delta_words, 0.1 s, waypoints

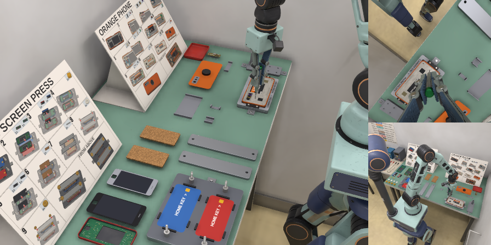R 247 823 1191, 0 100 0, -82 0 -58, 11. Base. Camera 933, 1 64 76, 100 -2 0

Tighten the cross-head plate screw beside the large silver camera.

R left 5 down 4 away 2 ccw 31 close 11 B500500500
